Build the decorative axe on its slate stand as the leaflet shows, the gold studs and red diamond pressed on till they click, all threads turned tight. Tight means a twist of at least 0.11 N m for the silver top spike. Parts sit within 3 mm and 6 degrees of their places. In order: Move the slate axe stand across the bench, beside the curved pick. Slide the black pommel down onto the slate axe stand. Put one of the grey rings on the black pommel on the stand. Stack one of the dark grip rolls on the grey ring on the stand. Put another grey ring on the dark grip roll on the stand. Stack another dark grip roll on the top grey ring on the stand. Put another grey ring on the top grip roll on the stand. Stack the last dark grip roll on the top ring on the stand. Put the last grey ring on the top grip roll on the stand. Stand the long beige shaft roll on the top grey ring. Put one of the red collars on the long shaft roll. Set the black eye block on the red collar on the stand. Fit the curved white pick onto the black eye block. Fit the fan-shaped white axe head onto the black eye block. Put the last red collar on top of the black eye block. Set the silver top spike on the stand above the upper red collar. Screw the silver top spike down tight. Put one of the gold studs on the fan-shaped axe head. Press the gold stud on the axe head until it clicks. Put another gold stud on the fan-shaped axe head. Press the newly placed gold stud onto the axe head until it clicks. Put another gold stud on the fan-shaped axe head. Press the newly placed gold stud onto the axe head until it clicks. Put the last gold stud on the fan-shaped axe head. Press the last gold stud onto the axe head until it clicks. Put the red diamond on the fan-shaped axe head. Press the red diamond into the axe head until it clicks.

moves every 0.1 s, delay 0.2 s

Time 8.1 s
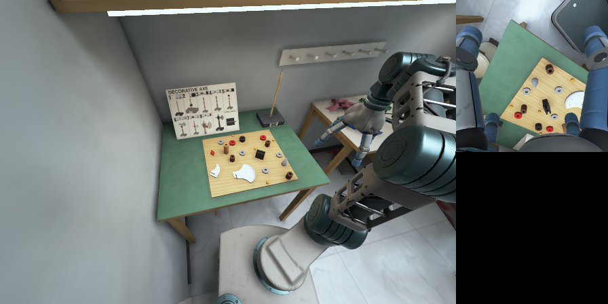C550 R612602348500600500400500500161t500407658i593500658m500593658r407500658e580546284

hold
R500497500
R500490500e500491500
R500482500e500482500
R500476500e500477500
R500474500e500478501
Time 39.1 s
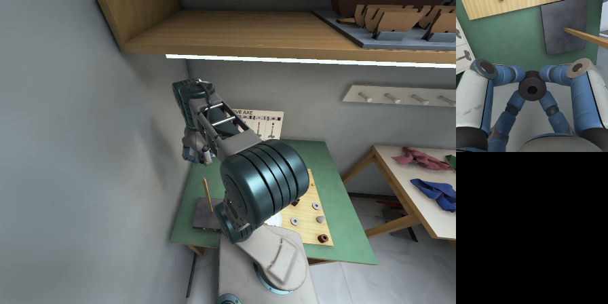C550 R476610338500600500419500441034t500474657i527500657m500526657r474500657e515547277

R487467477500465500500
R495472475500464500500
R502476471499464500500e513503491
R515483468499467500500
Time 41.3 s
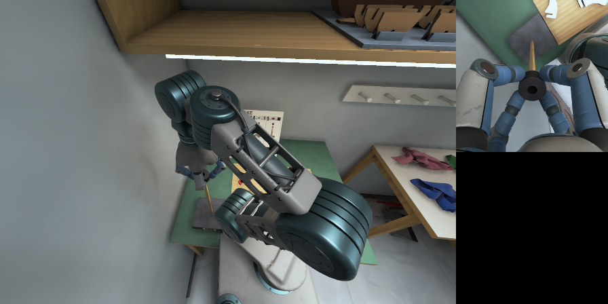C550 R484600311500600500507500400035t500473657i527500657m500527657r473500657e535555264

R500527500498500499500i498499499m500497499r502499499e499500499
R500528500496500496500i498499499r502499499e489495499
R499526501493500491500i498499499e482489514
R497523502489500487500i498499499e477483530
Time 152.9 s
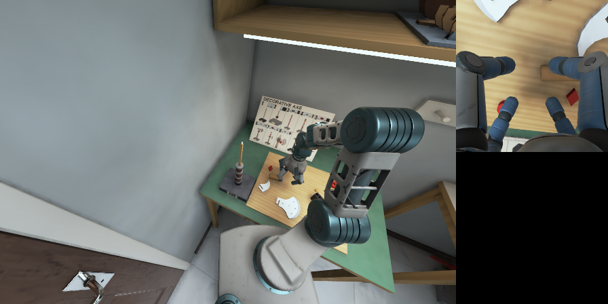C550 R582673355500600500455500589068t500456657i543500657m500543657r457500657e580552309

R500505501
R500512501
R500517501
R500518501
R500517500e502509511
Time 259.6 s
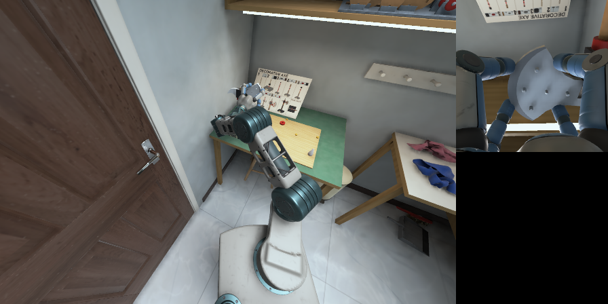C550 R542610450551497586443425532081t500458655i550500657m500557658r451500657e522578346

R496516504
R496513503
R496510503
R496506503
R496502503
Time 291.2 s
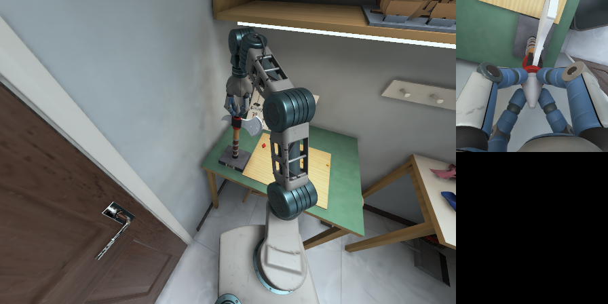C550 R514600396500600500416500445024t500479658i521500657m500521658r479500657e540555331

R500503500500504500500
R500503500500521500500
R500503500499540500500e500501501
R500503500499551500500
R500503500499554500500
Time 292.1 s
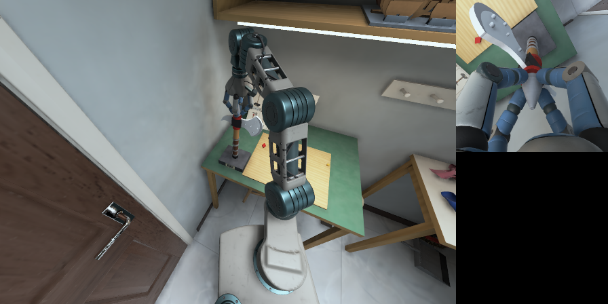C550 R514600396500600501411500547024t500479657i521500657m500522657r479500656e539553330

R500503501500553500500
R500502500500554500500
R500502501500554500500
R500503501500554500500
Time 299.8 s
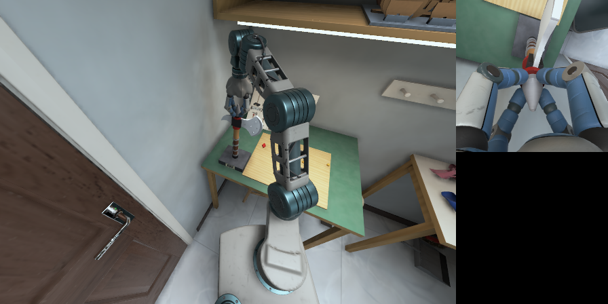C550 R515601396500600500408500460024t500480658i522500657m500522658r479500658e540555331

R500499500500556500500e499498499
R500499500500556500500
R500499500500556500500
R499499500500557500500
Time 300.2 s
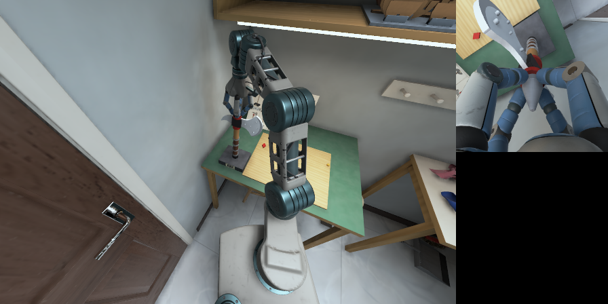C550 R514601396500600500408500540023t500480658i522500657m500522658r479500658e539554330

R500499501500556500500
R500499501500556500500
R500499501500556500500
R500499501500557500500
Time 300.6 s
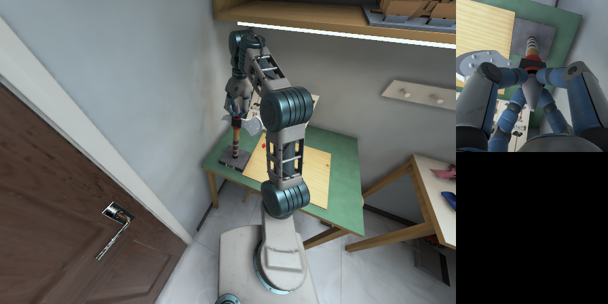C550 R515601396500600500466500594023t500479658i521500657m500522658r479500658e537553329

R500499501500557500500
R500499501500556500500
R500499501500556500500
R500499501501556500500
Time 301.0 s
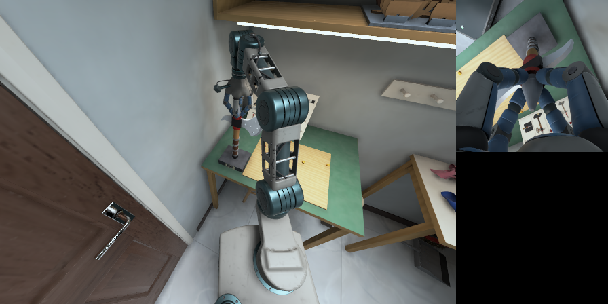C550 R514601396500600499545500589023t500479658i521500657m500522658r479500658e534552328

R500499501501556500500e497500498
R501499501501556500500
R501499501500557500500
R500499500500557500500
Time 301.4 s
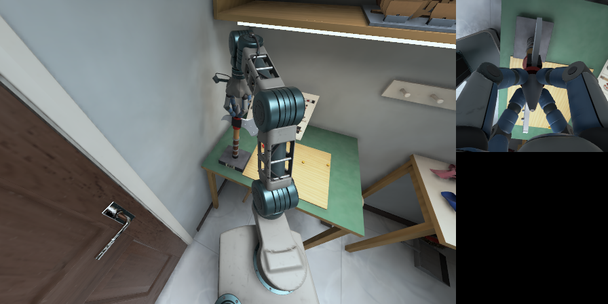C550 R514601396500600500596500528023t500479658i521500657m500522658r479500658e532552328

R501499500500556500500
R501499500500556500500
R501499500500556500500
R501499500501556499500
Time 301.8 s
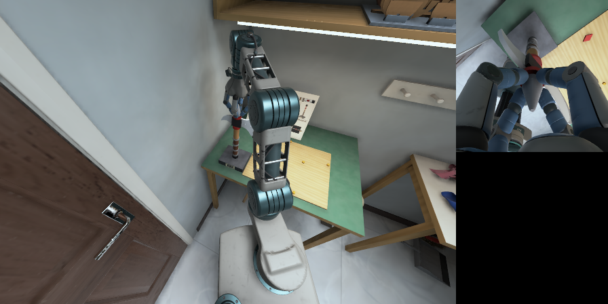C550 R514601396500600499586500449023t500480658i521500657m500522658r479500658e528552327

R501499500501544499500
R501498500500522500500
R501498500500506500500
hold
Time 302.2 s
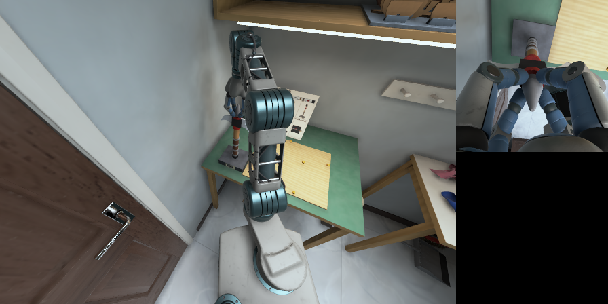C550 R515601396500600500542500409023t500480658i521500657m500522658r479500658e526552326

hold
Rt500507497i491500496m500490495r511500495
Rt500502499i497500499m500497499r504500499
Rt500499500i501500500m500501500r499500500
Rt500497500i503500500m500503500r497500500
R500499500t500495500i505500500m500505500r495500500
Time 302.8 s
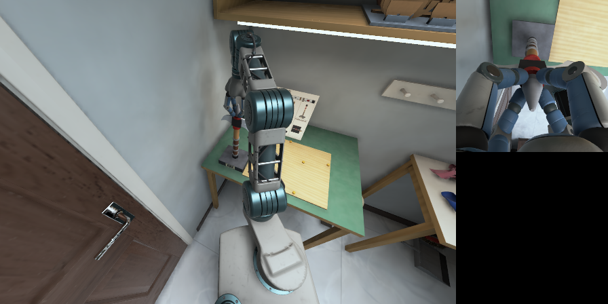C550 R515601396500600500542500409025t500479658i522500657m500522658r478500659e526552326

R500500500t500490499i510500499m500510499r490500498
Ri507500500m500507500r492500499
Rt500495500r495500499
R500500500500496500500m500501500r499500500
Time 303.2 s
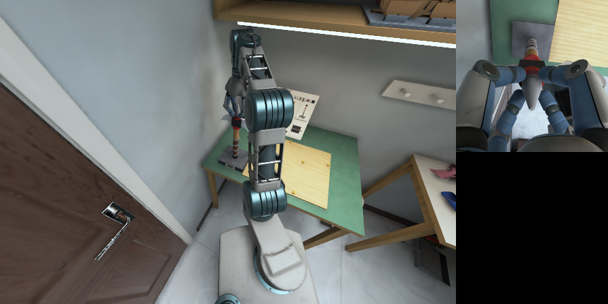C550 R515601396500600500542500409039t500471657i528500657m500529658r471500658e526552326

R500500500500477500500
R500500500500457500500t500501500
R500500500500446500500
R500500500500444500500
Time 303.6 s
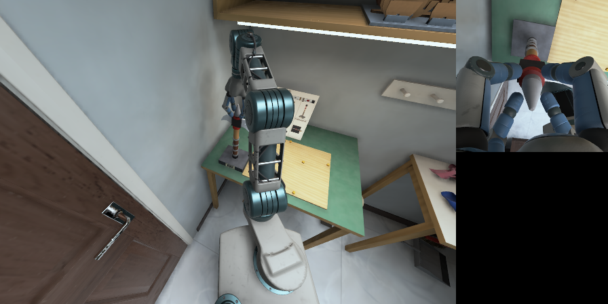C550 R514601396500600500560500420044t500468658i531500657m500531658r468500658e527552326

R500500500499444500500
R501500499499444500500
R501500500500444500500
R500499500500444501500
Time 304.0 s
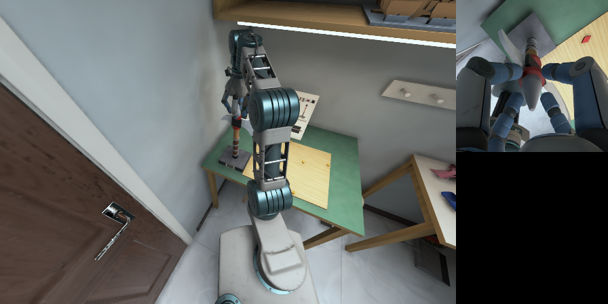C550 R514601396500600500599499489044t500469658i531500657m500531658r469500658e530552327

R500500500500444501500
R500500500500444500500
R500500500500443500500
R500500500500443500500
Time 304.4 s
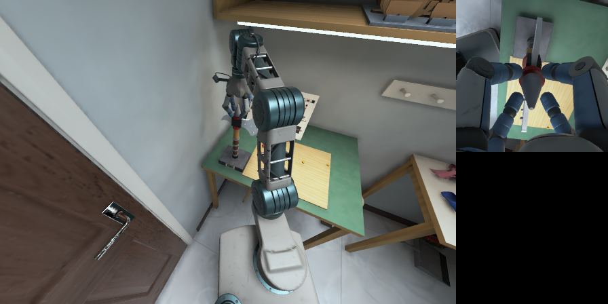C550 R515601396500600500576500565044t500469658i531500657m500531658r469500658e533552328

R500500500500444500500
R500500500500444500500
R500500500500444500500
R500500500500444500500
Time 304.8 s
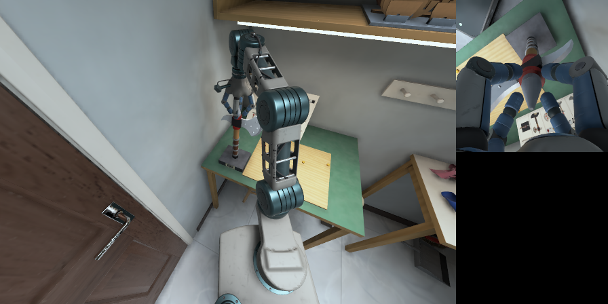C550 R514601396500600500504500600044t500469658i531500657m500531658r469500658e536552329

R500500500500444500500
R500500500500444500500
R500500500500444500500
R500500500500443500500
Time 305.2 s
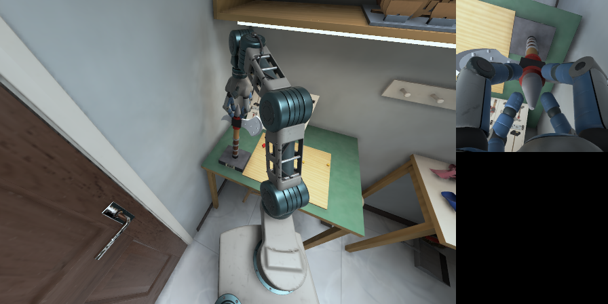C550 R514601396500600500430500571044t500469658i531500657m500531658r469500658e538553330

R500500500500443499500
R500500500500444499500
R500500500500444500500
R501500500500444500500
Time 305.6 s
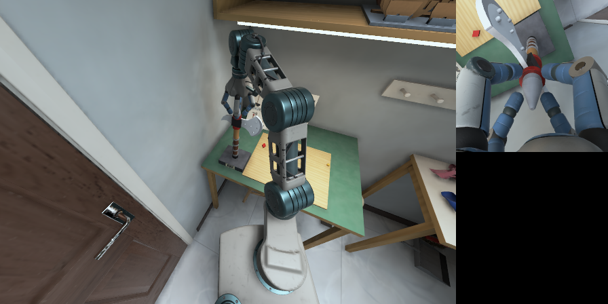C550 R514601396500600500400500497044t500469658i531500657m500531658r469500658e540554331

R500499500500444500500e506505503
R500500500500444500500
R500500500500444500500
R500500500500447500500
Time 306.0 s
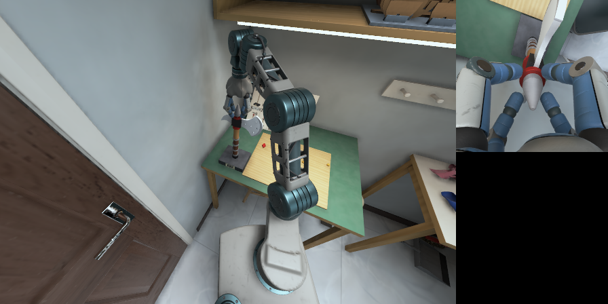C550 R514601396500600500434500425044t500469658i531500657m500531658r469500658e542556332

R500500499500466500500
R501500500
hold
R499500500500500500500t500506500i495500500m500494500r506500500
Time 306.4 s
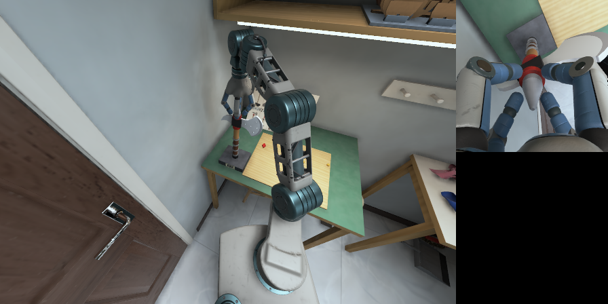C550 R515601396500600500488500401044t500469658i531500657m500531658r469500658e542556332

Rt500512500i489500500m500487500r512500500
Rt500512500i489500500r513500500
Ri488500500m500489500r511500500
Rt500502499i499500500m500498499r502500499
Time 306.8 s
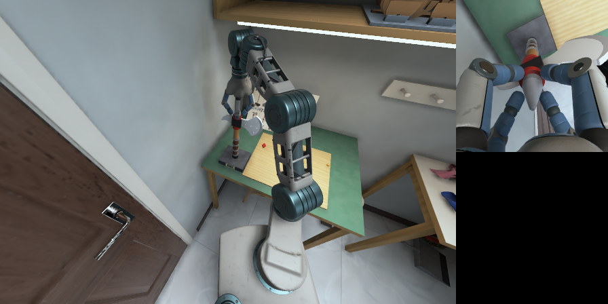C550 R514601396500600500489500401029t500477658i525500657m500524658r475500658e542556332

Rt500504497i496500497m500493496r506500496
Rt500508496i491500495m500489494r510500494
Rt500509496i487500494m500485493r513500494
R500499500500504500500i488500494
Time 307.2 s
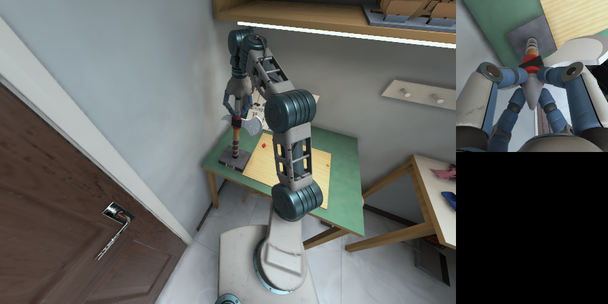C550 R514601396500600500489500401025t500479658i522500658m500522658r478500658e542556332

R500499500500523500500r512500494
R500499500500543500500
R500499500500554500500i489500495m500487494
R500499500500556500500
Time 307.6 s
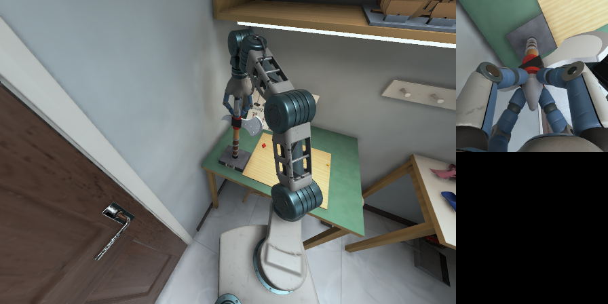C550 R514601396500600500467500405024t500479657i521500657m500522658r479500657e542556332

R500499500500556500500
R500499500500556500500
R500499500500557500500
R500499500500556500500e499499499
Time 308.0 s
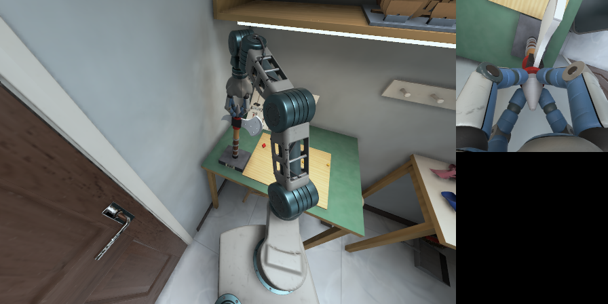C550 R514601396500600500409500458024t500479657i522500657m500522658r479500657e540555331

R500499500500556500500
R500499500500556500500
R500499500500556500500
R500499500500556500500
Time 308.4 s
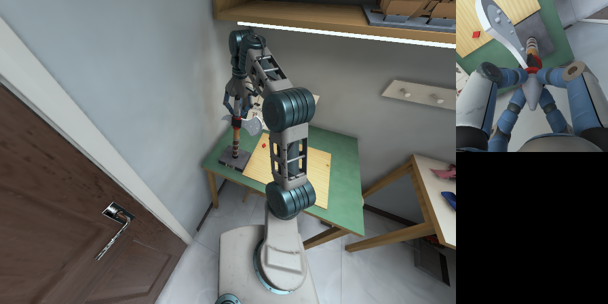C550 R514601396500600500407500538024t500479657i522500657m500522658r479500657e539554330

R500499500500556500500
R500499501500556500500
R500499501500556500500
R500499501500557500500
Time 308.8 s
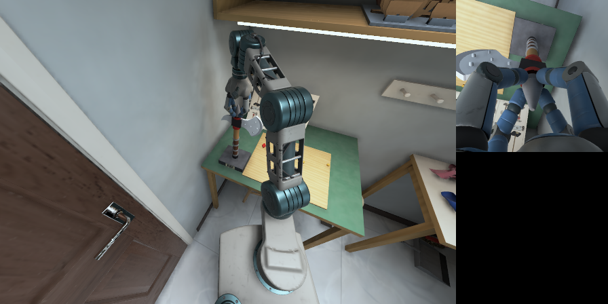C550 R515601396500600500464500593024t500479657i522500657m500522658r479500657e537553329

R500499501500557500500e496499499
R500499501500556500500
R500499501500556500500
R500499501500556500500
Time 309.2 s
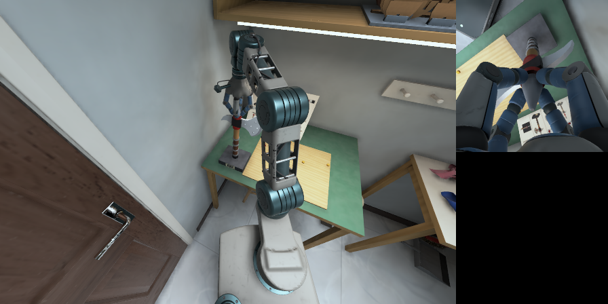C550 R515601396500600500544500590024t500479657i521500657m500522658r479500657e534552328

R500498501500556500500
R500498501500556500500
R501499500500556499500
R501499500501556499500
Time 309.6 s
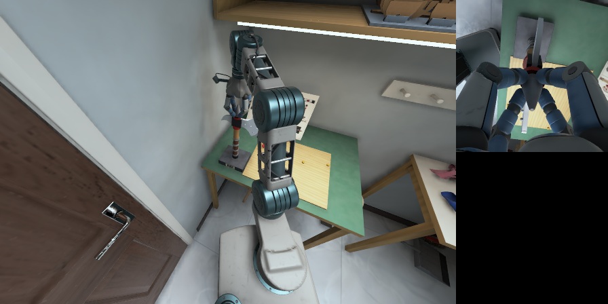C550 R514601396500600499595501530024t500479657i521500657m500522658r479500657e531552328

R501498500501556500500
R501498500500557500500
R501498500500557500500
R500498500500552500500
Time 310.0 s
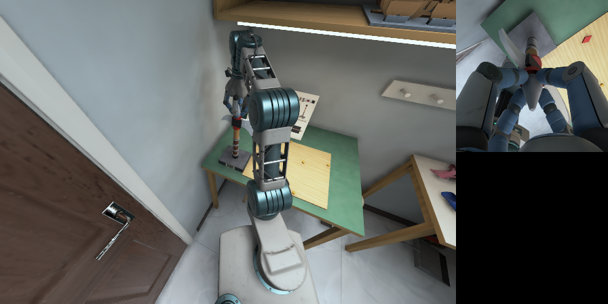C550 R514601396500600500587500451024t500479657i521500657m500522658r479500657e528552326

R500498500500533500500
R501498500500513500500
hold
hold
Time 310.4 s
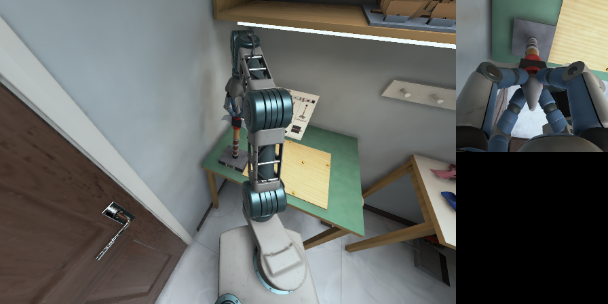C550 R514601396500600500543500410024t500479657i521500657m500522658r479500657e526552326

Rt500506497i492500496m500490495r509500496
Rt500502499i497500499m500496499r503500499
Rt500499500i501500500m500501500r499500500
Rt500497500i503500500m500503500r497500500
R500499500t500495500i505500500m500505500r495500500
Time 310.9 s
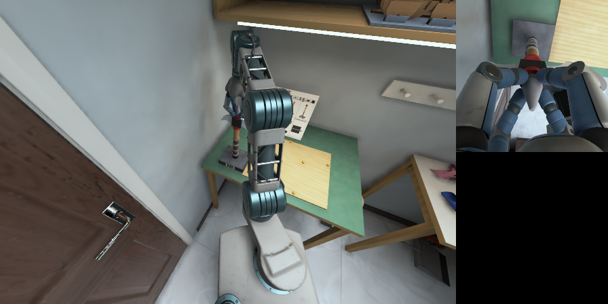C550 R515601396500600500543500410025t500479658i522500657m500522658r478500658e526552326

Rt500490500i510500500m500509499r491500499
Rt500492500i507500500m500507499
Rt500495500r496500500
Rt500499500m500501500
